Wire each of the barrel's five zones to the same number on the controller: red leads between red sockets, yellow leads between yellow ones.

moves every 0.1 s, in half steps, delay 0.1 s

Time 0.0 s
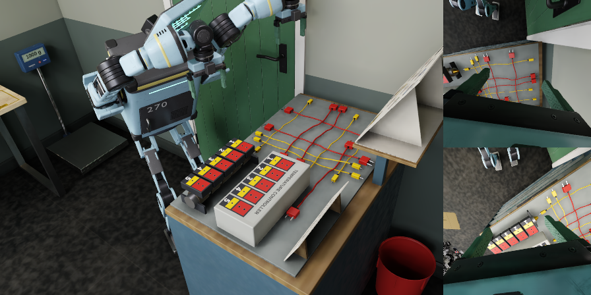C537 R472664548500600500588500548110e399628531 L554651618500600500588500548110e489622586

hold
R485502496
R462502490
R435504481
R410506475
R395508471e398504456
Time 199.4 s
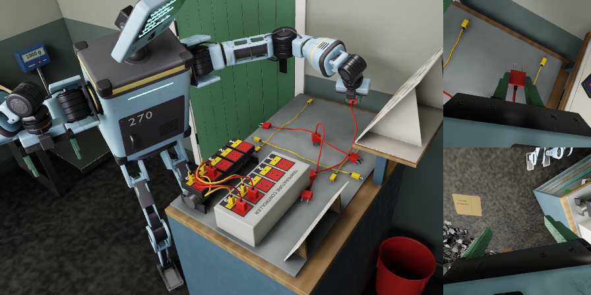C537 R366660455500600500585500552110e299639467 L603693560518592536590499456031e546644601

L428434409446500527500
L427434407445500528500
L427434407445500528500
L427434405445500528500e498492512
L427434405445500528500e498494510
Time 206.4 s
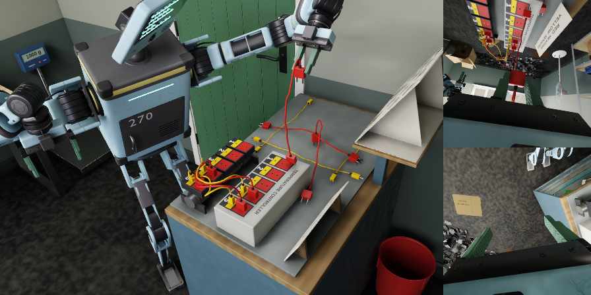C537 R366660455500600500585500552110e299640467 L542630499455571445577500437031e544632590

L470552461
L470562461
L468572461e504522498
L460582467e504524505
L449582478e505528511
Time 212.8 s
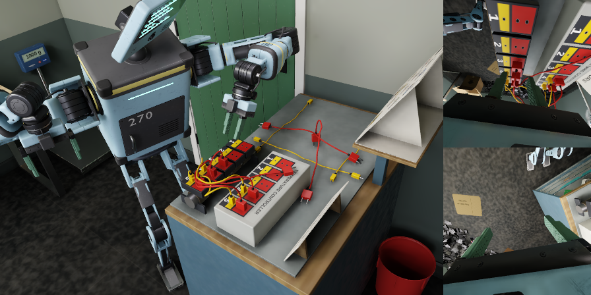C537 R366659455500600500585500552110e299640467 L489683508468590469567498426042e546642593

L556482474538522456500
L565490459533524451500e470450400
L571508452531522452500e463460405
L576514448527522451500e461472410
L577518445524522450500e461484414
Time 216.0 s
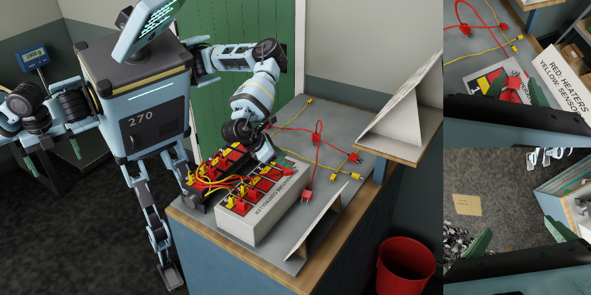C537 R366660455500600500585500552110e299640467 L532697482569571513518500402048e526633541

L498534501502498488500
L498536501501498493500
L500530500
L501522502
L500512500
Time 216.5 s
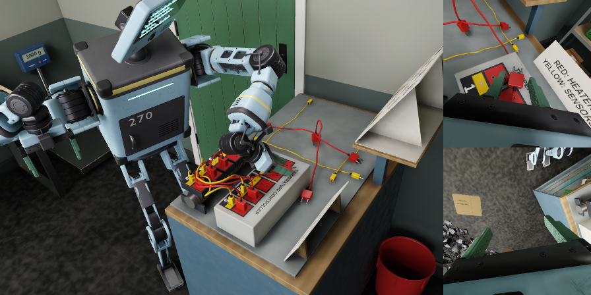C537 R366660455500600500585500552110e299640467 L532705483574566514519500402048e523637537

L500504500
hold
L500500500500500500470
L500500500
hold
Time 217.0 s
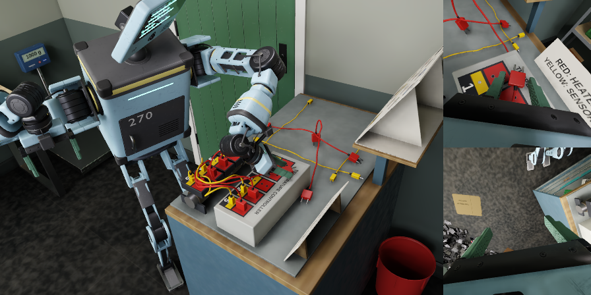C537 R366660455500600500585500552110e299640467 L532706483574566514519500402035e523638537

hold
hold
hold
L500478500500498504500
L497458499499496509500
L495454498496492521500
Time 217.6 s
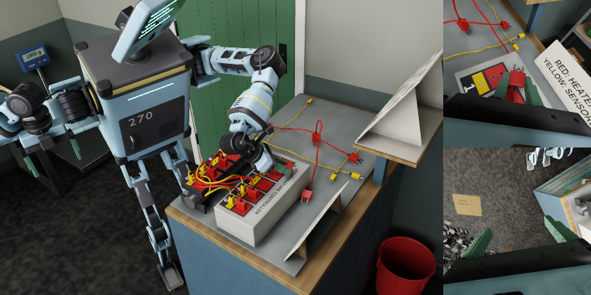C537 R366660455500600500585500552110e299640467 L531702483572568515520500402031e524635538

L494460496493486534500
L493464494488480542500e520484533
L491466493484478548500e524490535
L488468492481478552500e526498535
L486474493479478553500
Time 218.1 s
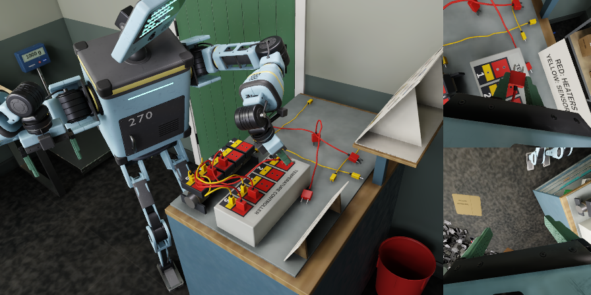C537 R366660455499600501585500552110e299640467 L529692481535592514537500407031e530633547

L483476490476478550500
L477486488475478548500
L474488485474478546500
L474490485472478547500e526524541
L471496484470478546500e528528549
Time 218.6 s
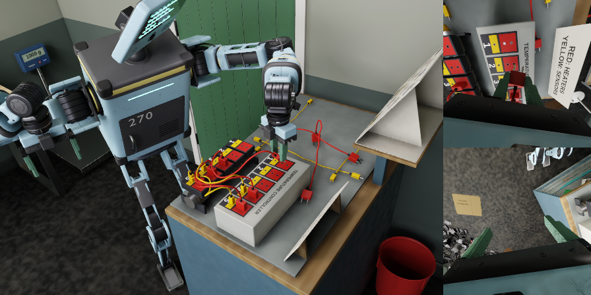C537 R366660455500600500585500552110e299640467 L523687477489599493557500418031e537638558

L471498482466476543500e527536554
L469502483464478542500e527542558
L468502481463478540500
L471510484467480536500
L475512487471484528500
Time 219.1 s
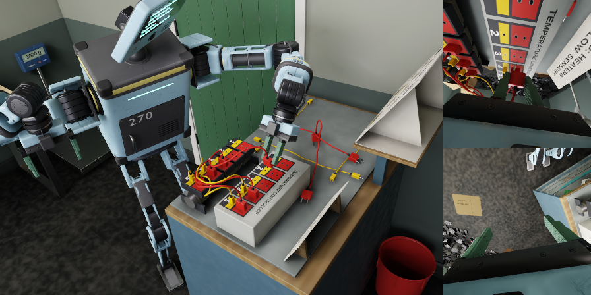C537 R366660455500600501585500552110e299640467 L515687473461583460572500431031e543647570

L481526491478488520500
L489534494486494513500
L495538498493498505500
L500534500
L500520500500500500500
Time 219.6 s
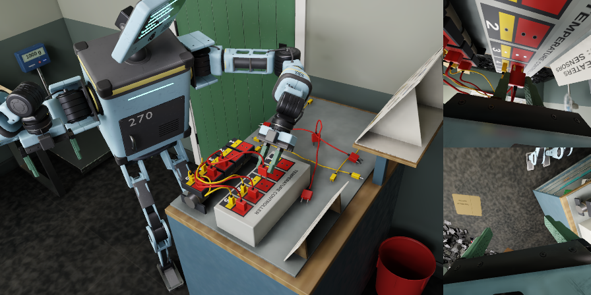C537 R366660455500600500585500552110e299640467 L512696471455570445577500436031e545657578

hold
L500500500
hold
hold
L500506500505500496500
L501512497508500494500
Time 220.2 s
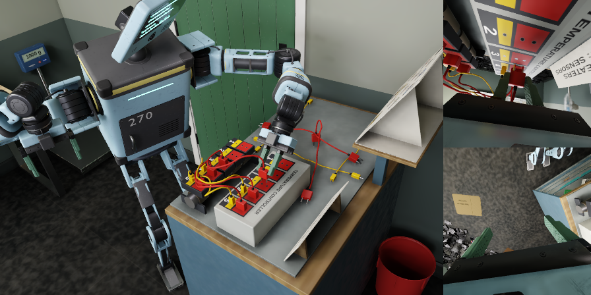C537 R366660455500600500585500552110e299640467 L512697471456572446577500436031e545657577

L501516497508500494500e497490484
L497518499507500497500
L498516501
L500516500
hold
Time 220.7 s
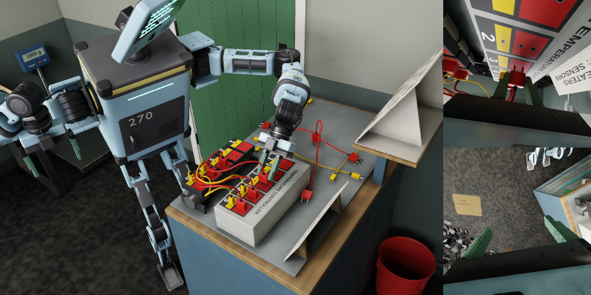C537 R366660455500600500585500552110e299640467 L512702471458575450577501437031e544657575

L500504500
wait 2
L500514500
L499526498501500497500
L497532497
L496532495
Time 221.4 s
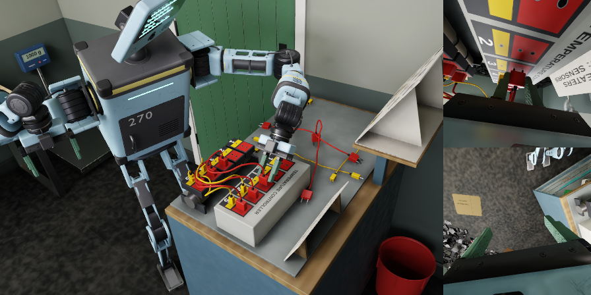C537 R366660455500600500585500552110e299640467 L512704471458575449577500437031e544658574

L496534495504500498500
L495538493
L495540493
L495538493
hold
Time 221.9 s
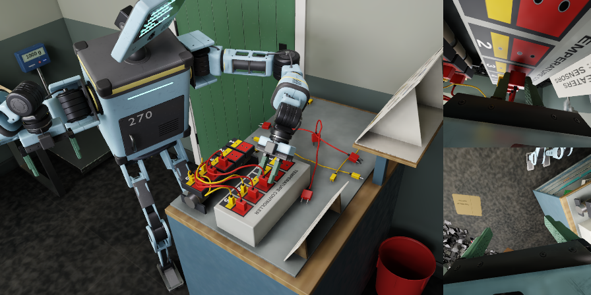C537 R366660455500600500585500553110e299640467 L512705470458575449578500437031e544658574

hold
L497514497
L500500500503500501500
L500498500
hold
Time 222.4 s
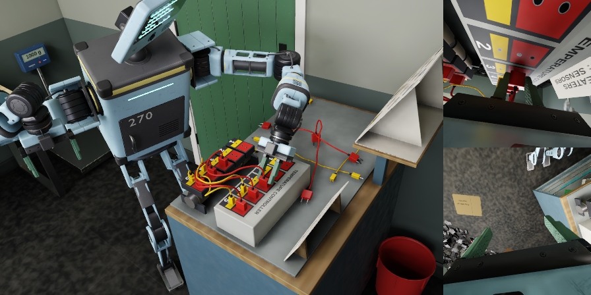C537 R366660455499600501585500552110e299640467 L512705470458575449578501437031e544659575

L500498500500502500500
hold
L500498500500500500500
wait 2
L500498500500500500511
hold
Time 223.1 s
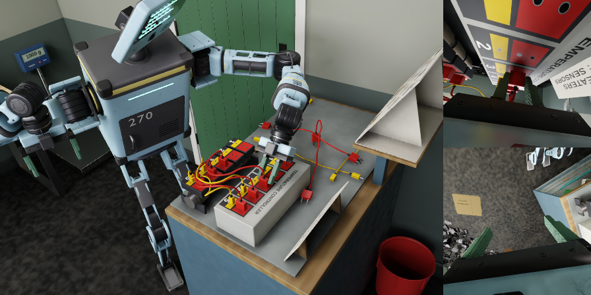C537 R366659455500600500585500552110e299640467 L512705470458575449578501437031e544659575

hold
hold
L502500504
L510484513e503486512
L518466523502500499500
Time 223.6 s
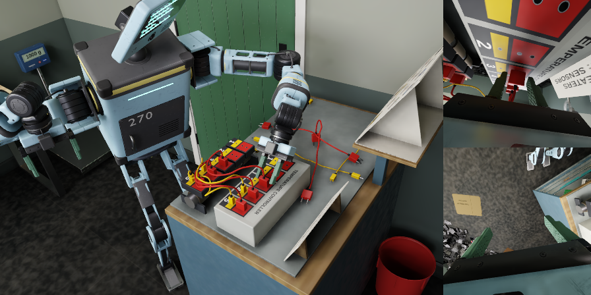C537 R366660455500600500585500552110e299640467 L512705471458575449578500437042e544658575

L523452527505494496500
L523444527510486493500
L523432527517478488500
L520428531524470485488
L516438541529464486500e496438506
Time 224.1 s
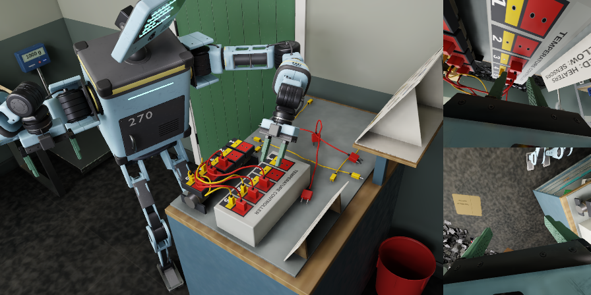C537 R366660455500600500585500552110e299640467 L518691478467581451583501445042e545650581

L510456554532460484500e494446502
L504478570536458487500e496458511
L497498584537458491500
L494512592536458493500
L489522596537458495500
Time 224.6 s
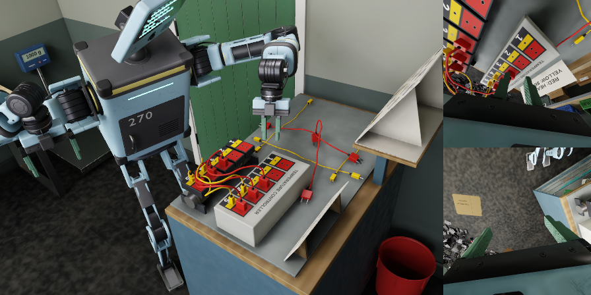C537 R366660455500600500585500552110e299640467 L519681497495597475599501484030e545636585

L487526597539460499500
L485526598538460503500
L485526598538460508500e503502527
L488526599537460510500e503504532
L487528597537460510500
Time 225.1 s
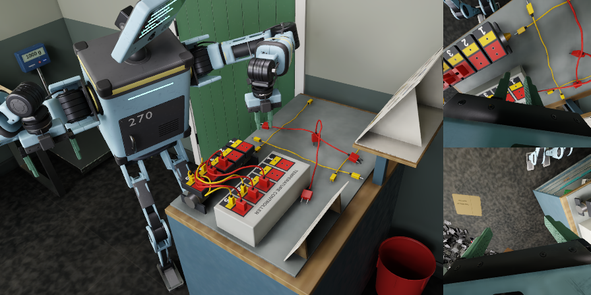C537 R366660455500600500585500552110e299640467 L516687521499600506598500519030e545636590

L486532595536458513500
L488534590533458516500
L490538583532460519500
L490540567528468519500
L493536551520474515500
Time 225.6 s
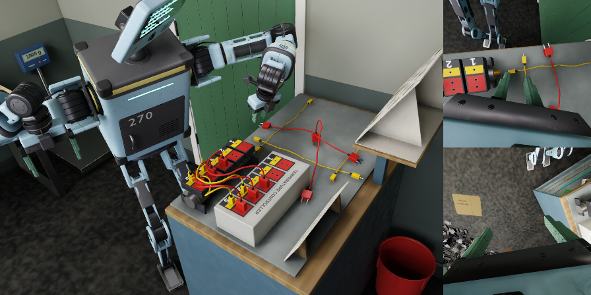C537 R366660455500600500585500552110e299640467 L513697548475590535581500558030e545645605

L497530534514480512500
L496526521510486509500
L495532519510486509500
L497540523511484510500
L499554524509482511500
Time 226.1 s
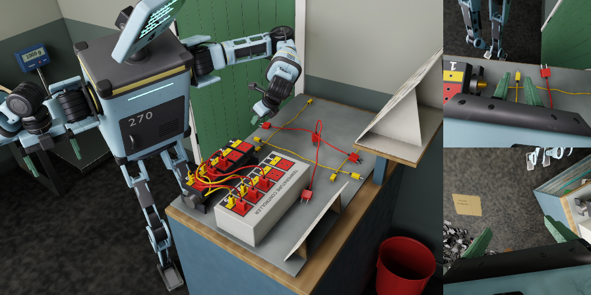C537 R366660455500600500585500552110e299640467 L512706557459582540570500572030e544650611

L499564522508484509500e498512510
L499554513
L499538503501498502500
L500522500
hold
